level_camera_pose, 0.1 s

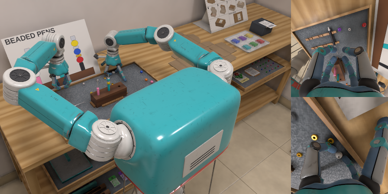R -125 912 1261, 1 100 0, 71 -1 71, 23, tips 0 -18 111, 96 0 109, 0 18 111, -95 0 110. L -325 781 979, 1 100 0, -92 1 38, 24, tips 0 19 123, 18 0 123, 0 -18 123, -18 0 123. Base. Camera 930, 4 65 76, 100 -6 0
R469728565501600500571499571023t500500500i500500500m500500500r500500500 L419695495501600500408501538024t500500500i500500500m500500500r500500500 B500500500

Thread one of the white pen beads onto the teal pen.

R469728565501600500571499571015t500504500m500495500r498500498
